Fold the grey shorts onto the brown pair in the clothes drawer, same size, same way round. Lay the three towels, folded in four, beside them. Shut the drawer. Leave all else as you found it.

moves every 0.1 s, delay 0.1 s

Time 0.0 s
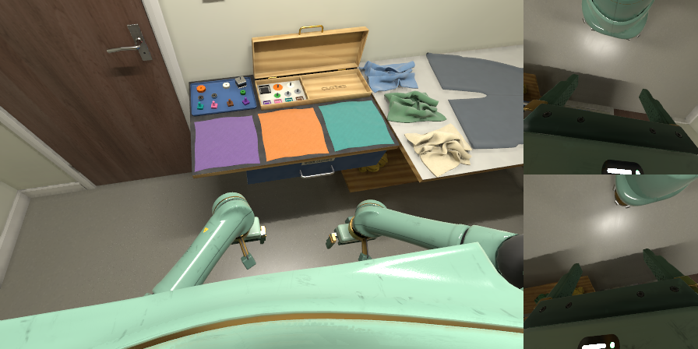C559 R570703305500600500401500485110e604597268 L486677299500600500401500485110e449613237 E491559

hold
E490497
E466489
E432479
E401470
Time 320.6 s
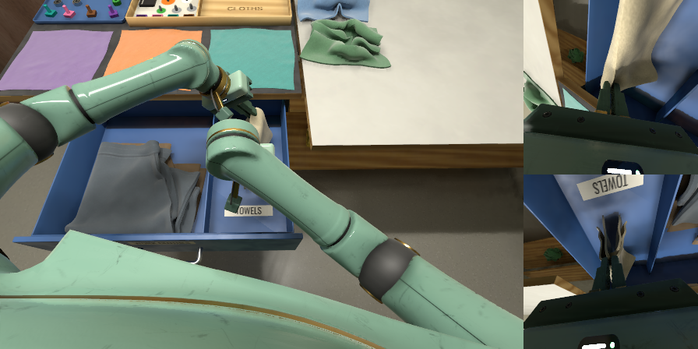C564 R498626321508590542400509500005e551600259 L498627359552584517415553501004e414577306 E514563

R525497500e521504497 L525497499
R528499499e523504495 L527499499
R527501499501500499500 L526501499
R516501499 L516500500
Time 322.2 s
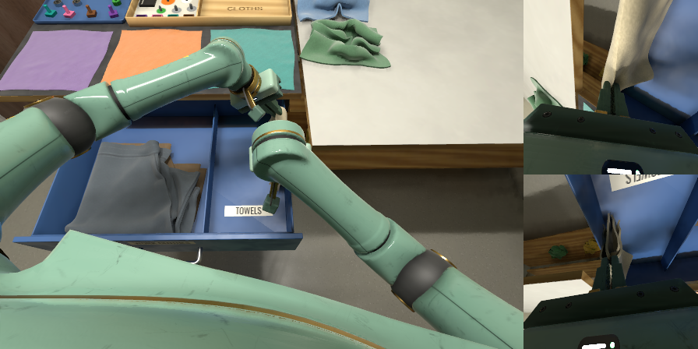C564 R512626320508590544400509500005e562602256 L512627359552584517415553501004e424578308 E514563

hold
hold
hold
hold
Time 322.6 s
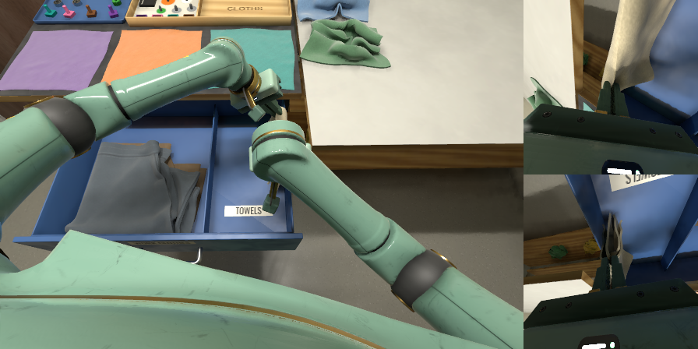C564 R512626320508590544400509500005e562602256 L512627359552584517415553501004e424578308 E514563

hold
hold
hold
hold
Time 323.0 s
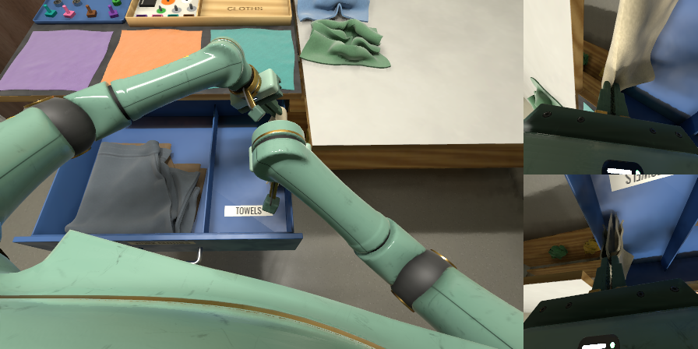C564 R512626320508590544400509500005e562602256 L512627359552584517415553501004e424578308 E514563

hold
hold
hold
hold
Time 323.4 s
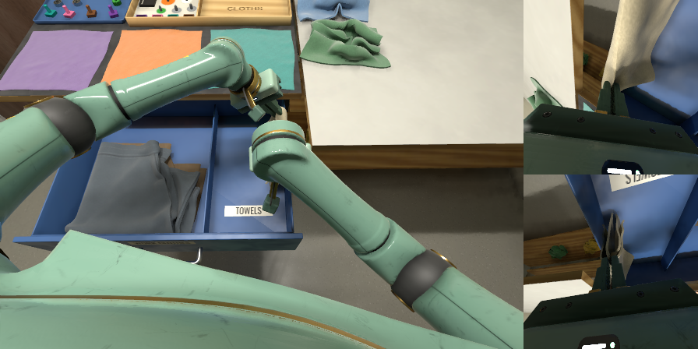C564 R512626320508590544400509500005e562602256 L512627359552584517415553501004e424578308 E514563

hold
hold
hold
R491488500500500503500 L491487500500500505500
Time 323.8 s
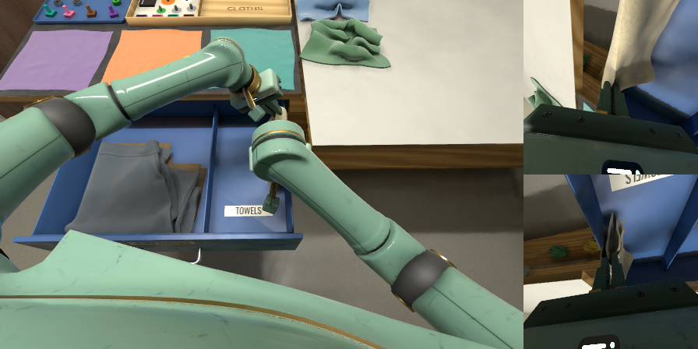C564 R512626320508590544400509500005e562602256 L512627359552584517415553501004e424578308 E514563

R482476500500500505500 L482475500500500510500
R476473499500500506500 L476472500500500512500
R474477499500500506500e478496505 L473476499500500513500
R472480500500500507500e479494507 L471480500500501513500
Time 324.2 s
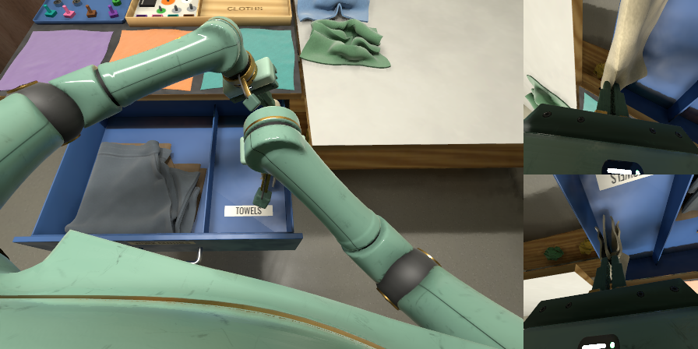C564 R504617320501590543400501500005e553601258 L505618359540590518409541501004e420570312 E514563

R469483500500500507500e479493506 L470483500500501513500
R468486500500500507500e481493506 L468486500499500514500
R467488500501500507500e488490510 L466488500499500514500
R466491500501500508500e493488514 L465491500500500514500
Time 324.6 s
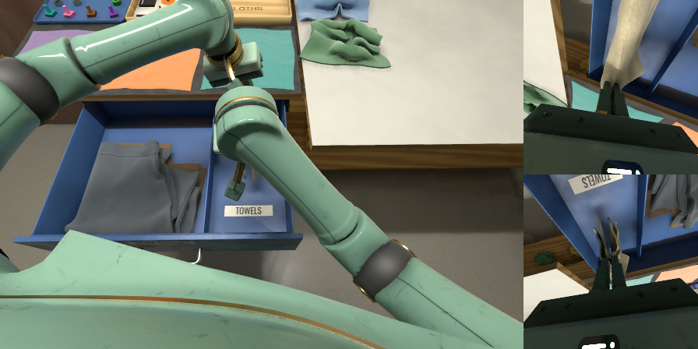C564 R491610321493590543400492501005e545597261 L491610359523596518403523501004e415562314 E514563

R466493500500500508500e493488513 L465493500500500513500
R466496499500500508500e495487515 L465495500500500514500
R467498499500500508500e496488514 L466498500500500514500
R469500500500499508500e495489511 L468500500500500514500
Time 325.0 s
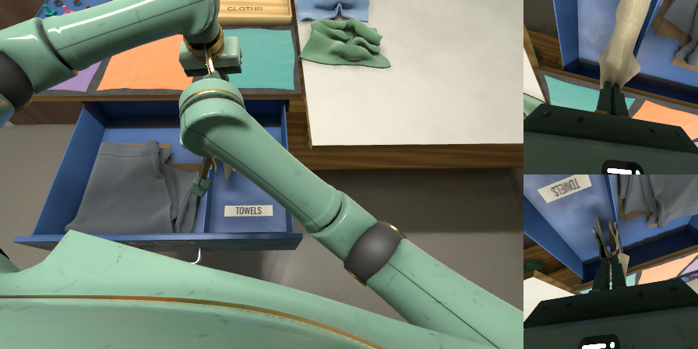C564 R476608321484588544402482501005e542592267 L477608359505598518400505501004e411557314 E514563

R469502500500499508500e497487512 L468501500500500514500
R471503500500500508500e497489510 L471503500500500513500
R474505500500500507500e495494505 L473506500500500513500
R477507499500500507500e498495505 L476507500500500513500
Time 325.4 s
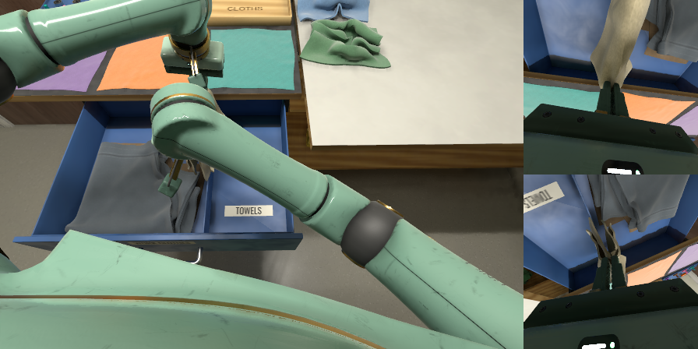C564 R463609321475586544404472501005e539587271 L463609359486597518401486501004e408555314 E514563

R480508499500500508500e502494506 L479507500500500513500
R484509500500500508500e504497503 L483508499500500514500
R488511500500500507500 L488510499501500513500
R497514499500499505500 L496515500501500508500
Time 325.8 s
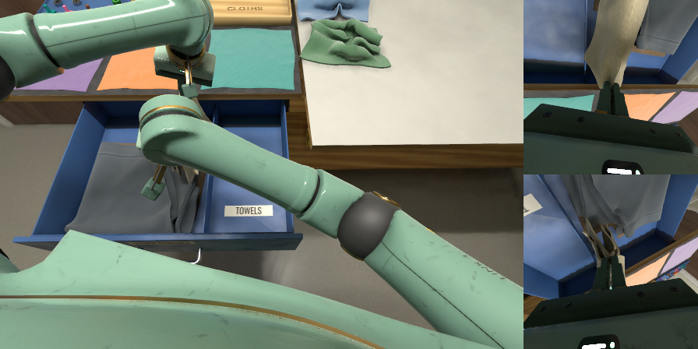C564 R455613321467584544407462501005e539586272 L455613359468593518406467501004e410555315 E514563

R505517499 L505519500
R509518499 L509520499
R509517499 L509518499
R505510499 L505511499
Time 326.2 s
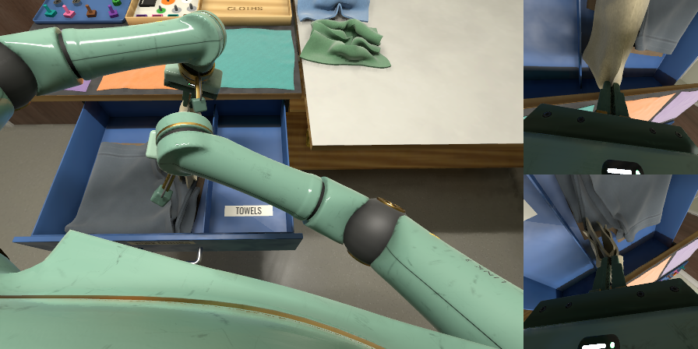C564 R457620321464583543408460500005e543589270 L457621359464591518407463501004e415560315 E514563

hold
hold
hold
L500499500500500501500
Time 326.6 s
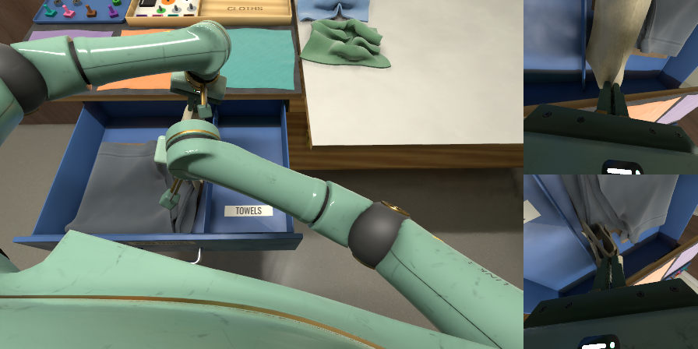C564 R458622321464583543408460500005e544589270 L458623359464591518407463501004e415561315 E514563

hold
hold
hold
hold
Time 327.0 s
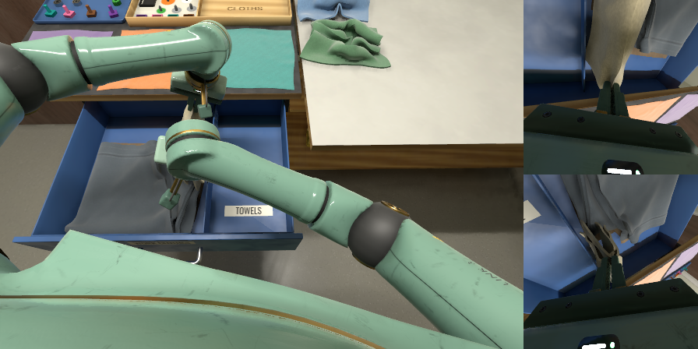C564 R458622321464583543408460500005e544589270 L458623359463591518407463501004e415561315 E514563

hold
R500499500500501501500
hold
hold
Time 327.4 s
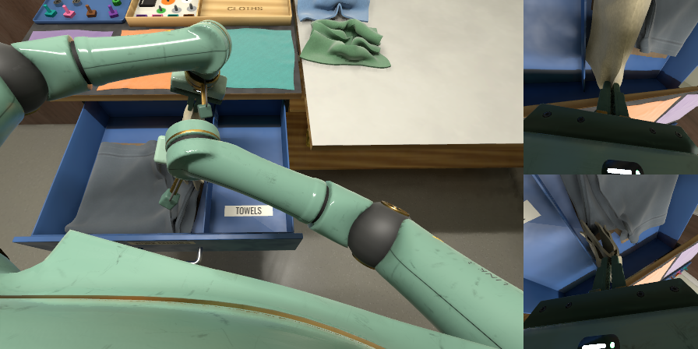C564 R458622321464582544409459501005e544589270 L458623359463591518407463501004e415561315 E514563

hold
R509505499500499499500 L509505499
R518510499 L518510499
R523511499499500499500e519505500 L522512499500500501500
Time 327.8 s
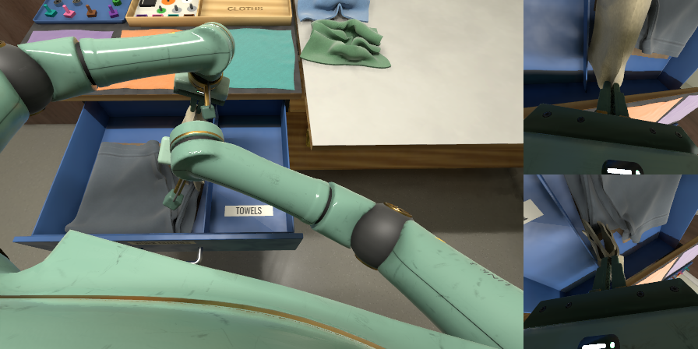C564 R461624321464583543408460500005e547591270 L462626359463591518407463501004e419562316 E514563

R523511499498500498500 L522511500
R524514499499499497500 L524513500501500499500
R527516499499499497500 L527515499501500498500
R529517500499500498500 L529516499500500498500
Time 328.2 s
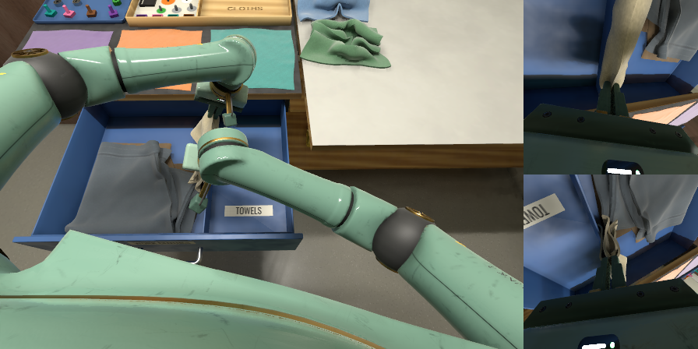C564 R472630321467585542407464500005e556593269 L472632359464592518407464500004e429566317 E514563

R529517500498500498500 L529517499500500498500
R527518499498500497500 L527517499501500497500
R522516499499500496500 L522515499501501496500
R513510499 L513509499500501497500
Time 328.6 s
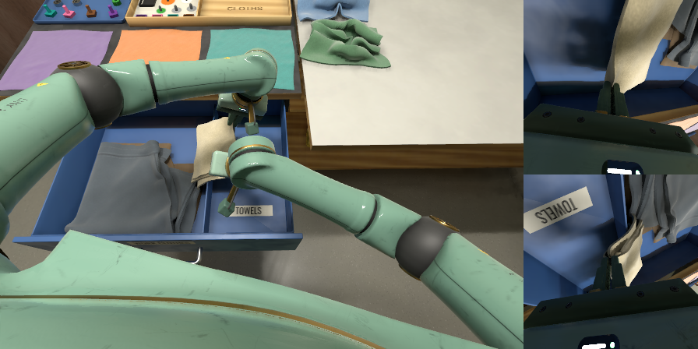C564 R483638320470587540405467501005e564595266 L483639359468593518405467501004e439570316 E514563

R505503500500500498500
Re501497503
hold
R500500499
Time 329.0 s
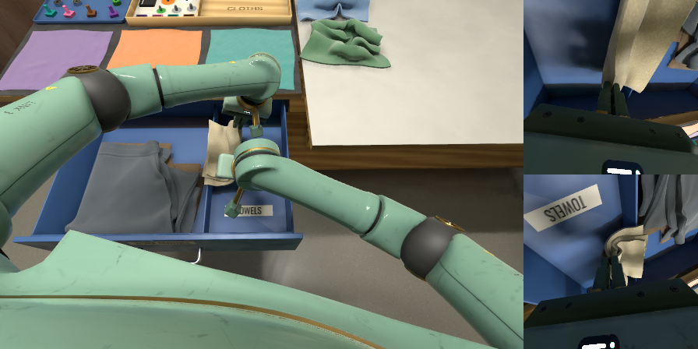C564 R485639321472587540405469501005e565595267 L484640359469593518405469501004e440571316 E514563

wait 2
L500499500
hold
R505503500500500497500 L505502500500500497500
R510507500499500494500 L511507500500500494500
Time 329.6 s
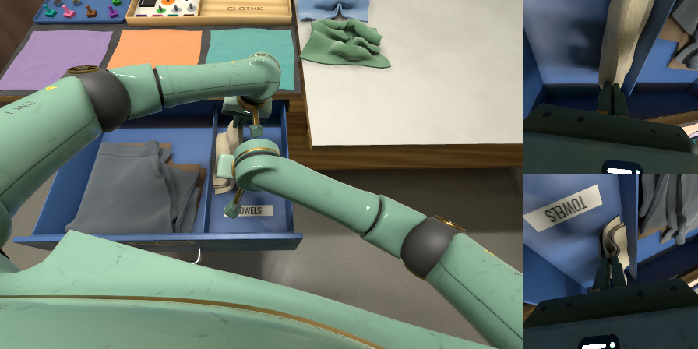C564 R485640321473588540404470501005e565595267 L485640359471594518405470501004e440571316 E514563

R514509499499500492500 L514509499500500492500
R514509499499500492500 L514509499501500491500
R513510499499500492500 L512509500501500492500
R510510500499500492500 L510509500500500492500
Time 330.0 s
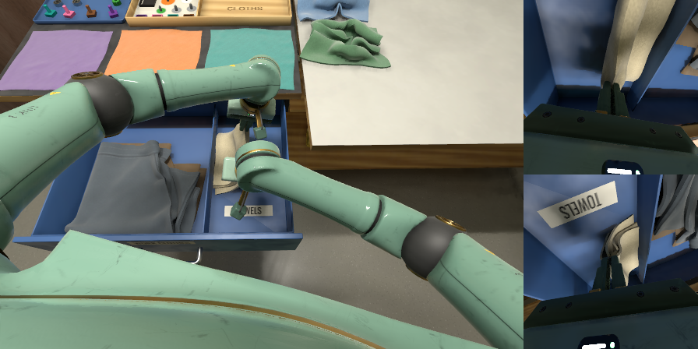C564 R491644320483591539402481501005e565595267 L491645359481597518402481501004e440573314 E514563

R508509500500500492500 L509509499500500492500
R508509499500500492500 L508508500500500492500
R509509499499500493500 L508508500500500493500
R509509499499500493500 L508508499500500493500
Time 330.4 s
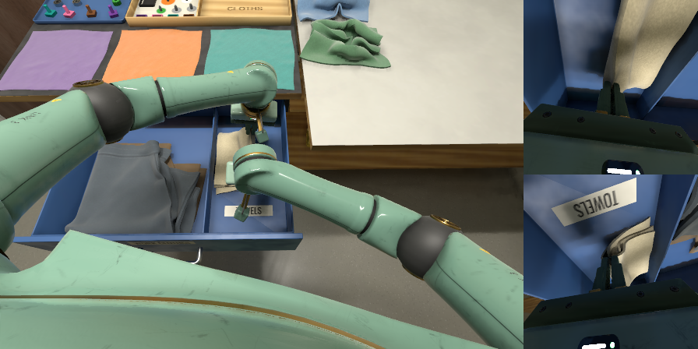C564 R494648320492592538400491501005e563595267 L494648359491598517400491501004e440576313 E514563

R505506499 L506505499501500495500
R502502499500500498500
L501500499500500499500
hold
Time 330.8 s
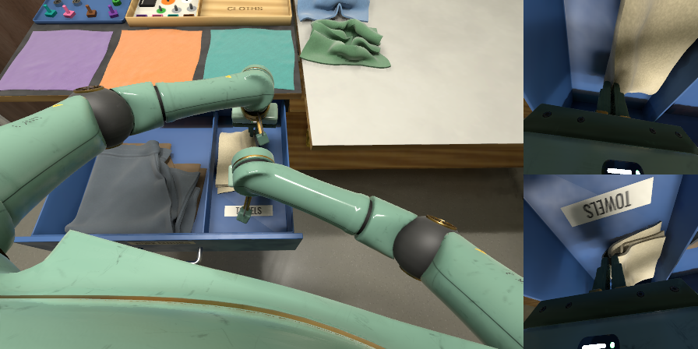C564 R496650320497593537400496501005e563595267 L496650359496598518400496501004e439577312 E514563

R500499500500500500540 L500499500500500500540
R500499500500500500540 L500499500500500500540
R500500500500500500526 L500499500500500499540
L500500499500500499512
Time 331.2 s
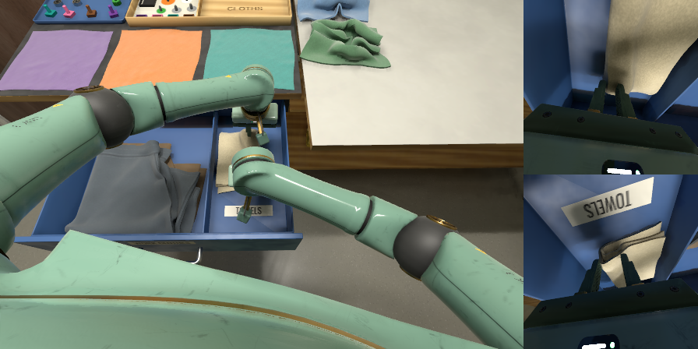C564 R496650320497593537400496501046e563595267 L496650359496598518400496501044e439577312 E514563

hold
hold
R500498499 L500498500
R500489499500500499500 L500489499
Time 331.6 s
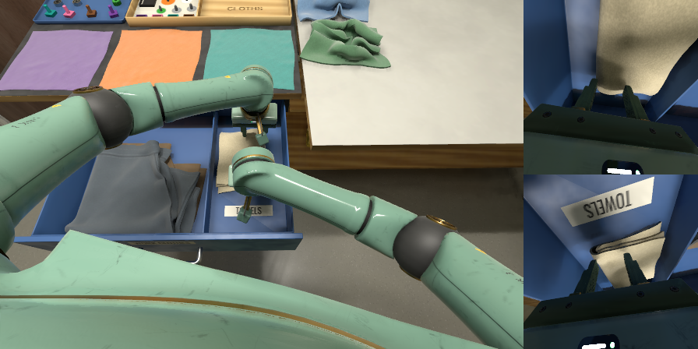C564 R496650320497593537400496501046e563595267 L496650359497598518400497501046e439577312 E514563

R501477499e502495506 L501476499
R501470498499500499500 L501469499500500499500
R502468498 L501469499e491485508
R501468499499500498500 L501469498500500499500
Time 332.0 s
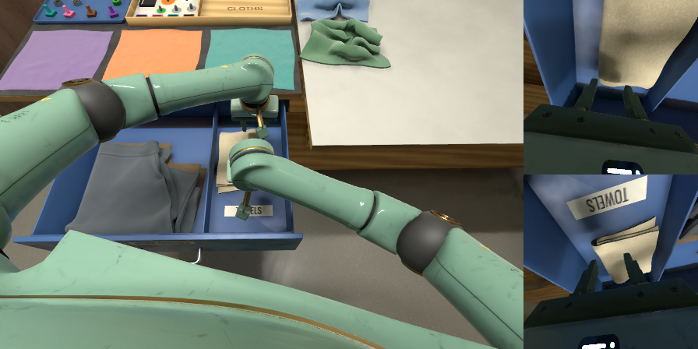C564 R497640320498593537400497501046e564593269 L497640359498598518400498501046e435572315 E514563

R501469499 L502469498500500499500
R501469498 L502468498499500499500
R502469499499500499500 L501469499499500499500
R501479500 L501479499
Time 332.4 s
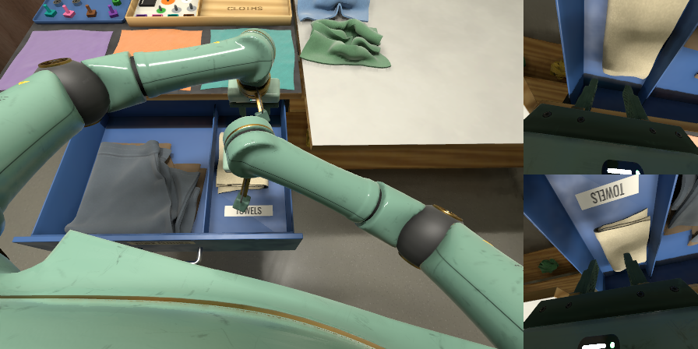C564 R497626319499593536400499501046e562591271 L497626358500598518400500501046e432566317 E514563

R500492500500500499500
hold
hold
R505488498498502500500e502495504 L488487498500502500500
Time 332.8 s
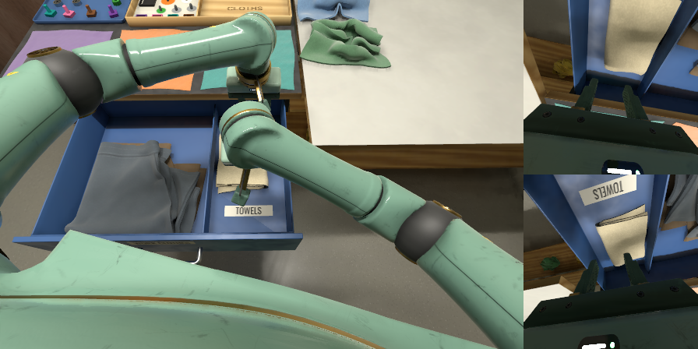C564 R498623319500593536400500501046e562591271 L497623358500598517400500501046e432565318 E514563

R510476497495503500500 L476475497499505500500
R511472498494504501500 L471472496498506500500
R510473500494504501500e506483515 L470474493498506501500
R509476501494505500500e510473522 L469476490498506501500
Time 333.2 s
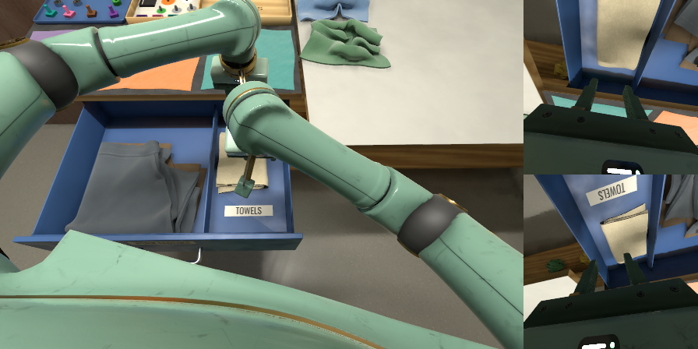C564 R502612319500596528400499506046e563586276 L486613356501599516400500509046e420559317 E514563

R507478502494505500500e512468524 L469477488498506501500
R505480503494505501500e511467522 L468480485498506501500
R504481504494504501500e509467519 L468482483498505501500
R502483504494504501500e505469516 L467483481498505501500
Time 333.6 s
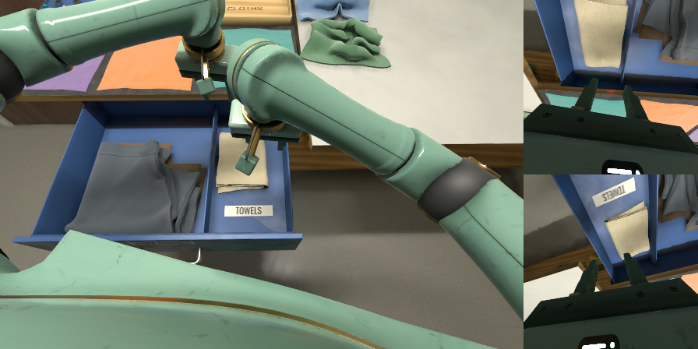C564 R504604320501598520401499513046e568572285 L473604350501599514402499517046e406554313 E514563

R500485505494504501500 L465485478498506501500
R498488507494504501500 L465488475498506501500
R497490507494504501500 L468490475498505501500
R498493504 L479494484498503501500
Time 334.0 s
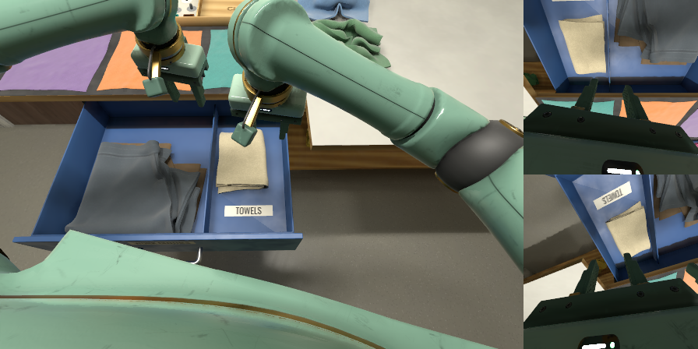C564 R504599323501599512402499518046e567564289 L460599341501599512403498525046e392549304 E514563

R499497501499501500500 L492498494
hold
hold
R500500499
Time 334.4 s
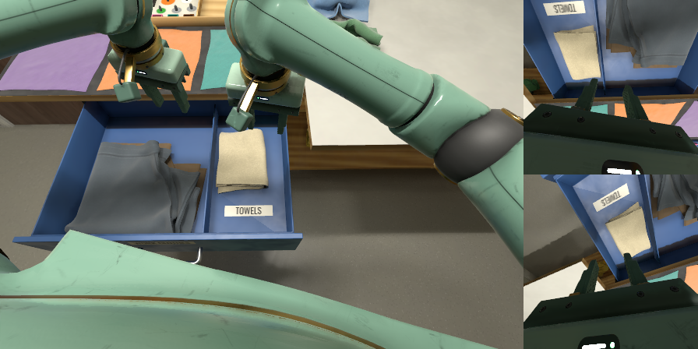C564 R503598323501599510402499520046e566563289 L456598338501599511404498526046e390548303 E514563

B501494501
B504484503
B507473505
B510463507
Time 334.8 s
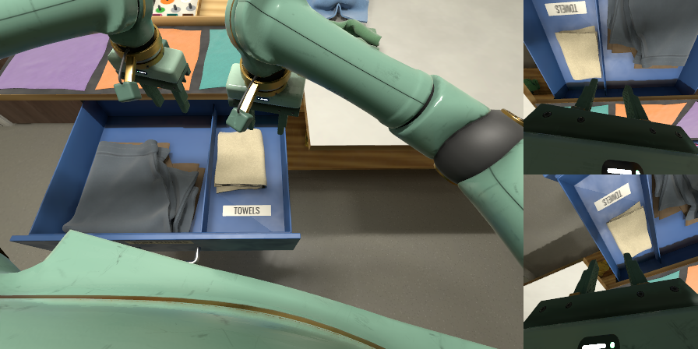C564 R504598323502599510402500520046e569563289 L457598338501599510404498526046e393548303 E514563

B512455509
B514447510
B515442510
B516437512
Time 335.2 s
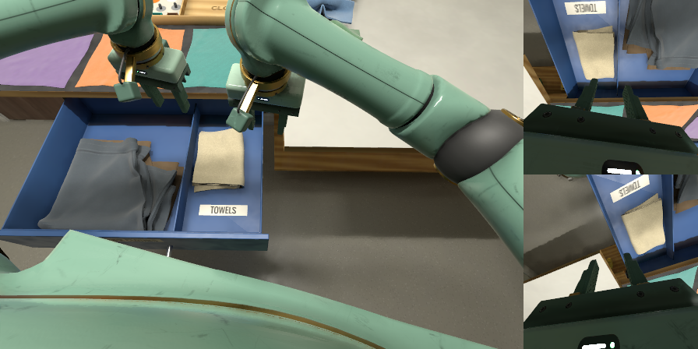C564 R504598323502599510402499520046e570563290 L456598338501599510404498526046e394548302 E514563

B516436512
B516436512
B516440511
B515444510
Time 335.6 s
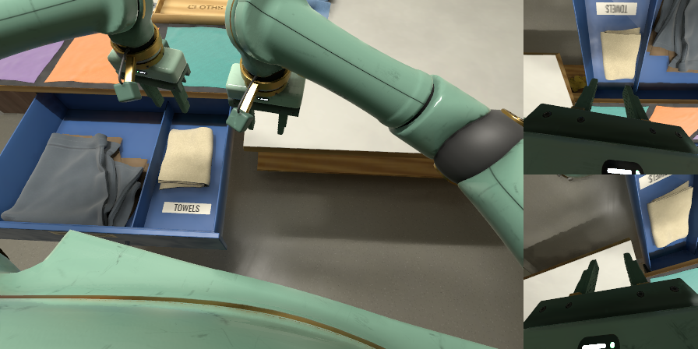C564 R503598323501599510402499520046e569563290 L456598338501599510404498526046e393548302 E514563

B512451509
B510460507
B508470505
B505481504
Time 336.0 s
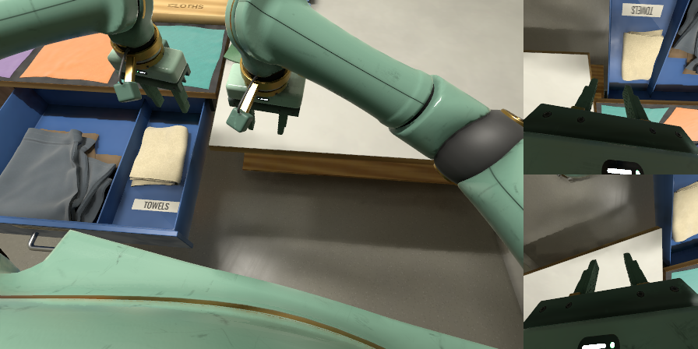C564 R503598323501599510402499520046e567563290 L456598338501599511404498526046e391548303 E514563

hold
B501498500
B503500500
B506500500
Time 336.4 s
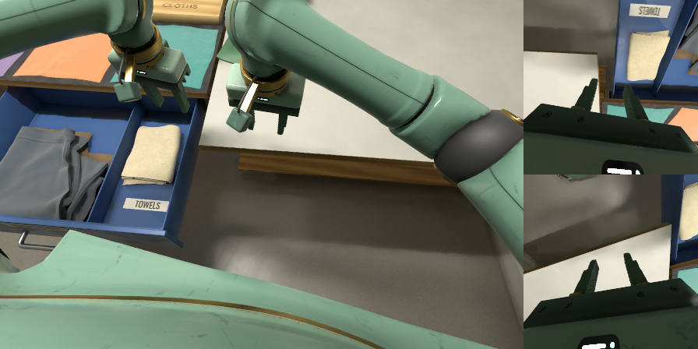C564 R504598323501599510402499520046e567563290 L456598338501599510404498526046e391548303 E514563

B508499500
B509499500
B511499500
B514499500
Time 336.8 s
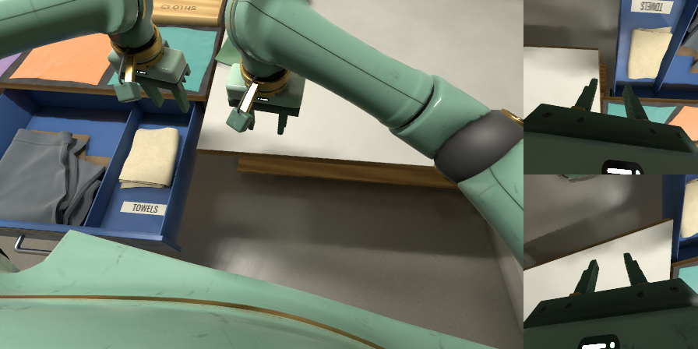C564 R503598323501599510402499520046e567563290 L456598338501599510404498526046e390548303 E514563

B516498501
B518498501
B519498500
B521497500
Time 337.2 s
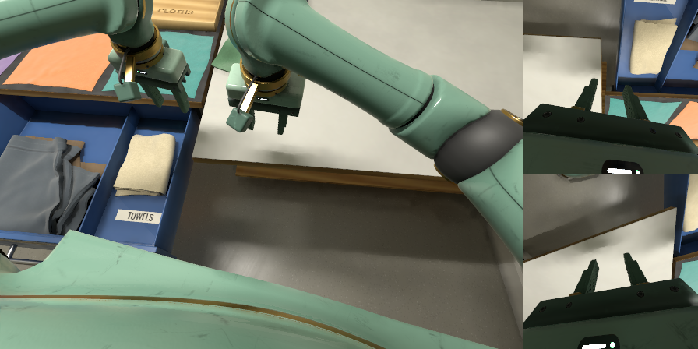C564 R503598323501599510402499520046e566563289 L456598338501599510404498526046e390548303 E514563

B522497501
B523497501
B524497500
B525497500
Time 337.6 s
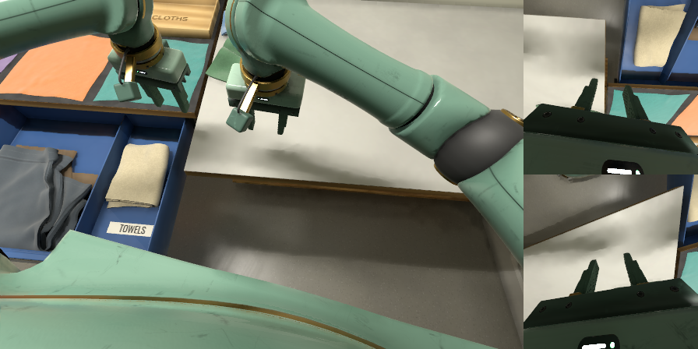C564 R503598323501599510402499520046e567563290 L456598338501599510404498526046e391548304 E514563

B526497501
B527497501
B527496501
B526496500
